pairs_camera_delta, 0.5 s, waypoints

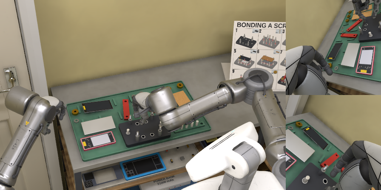R -13 86 1499, -7 68 73, -42 -68 60, 11, tips 15 31 134, 17 70 135, 7 46 77, -11 44 70. L -301 103 1387, -5 72 69, -43 61 -66, 35, tips 14 -15 126, 16 -86 127, 7 -47 80, -11 -44 71. Base. Camera 2049, 5 -72 -69

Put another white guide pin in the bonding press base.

R: position x=+187 y=-23 z=+37 rotation rx=+1.2 ry=-20.3 rz=-19.6 grip=+1 thumb thumb_x=+0 thumb_y=+0 thumb_z=+0 index index_x=+0 index_y=-1 index_z=+0 middle middle_x=+1 middle_y=+1 middle_z=+3 ring ring_x=+0 ring_y=+0 ring_z=+1 | L: position x=+1 y=-1 z=+0 rotation rx=+0.0 ry=-0.1 rz=+0.1 thumb thumb_x=+0 thumb_y=+0 thumb_z=+1 index index_x=+0 index_y=+0 index_z=+0 middle middle_x=+0 middle_y=+0 middle_z=+0 ring ring_x=+0 ring_y=+0 ring_z=+0 | base forward=+0 left=+0 turn_left=+0.0
